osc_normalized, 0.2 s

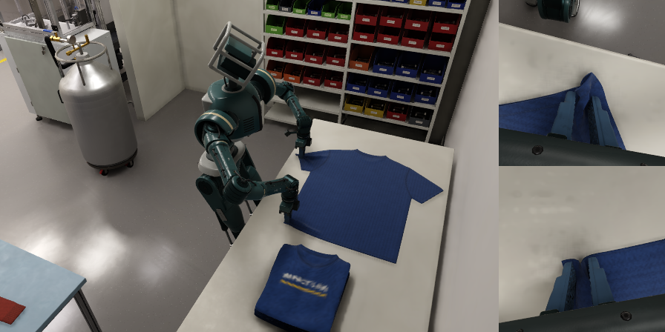R 378 -203 814, 0 -1 -100, -1 100 -1, 18. L 279 263 814, 0 -1 -100, -1 100 -1, 18. Base. Camera 802 -1417 2156, -35 70 -63, 90 43 -3

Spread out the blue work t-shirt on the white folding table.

[0.000, 0.015, 0.000, 0.009, -0.004, 0.000, 0.78, 0.005, -0.005, 0.000, 0.010, 0.000, 0.001, 0.78, 0.000, 0.000, 0.000]
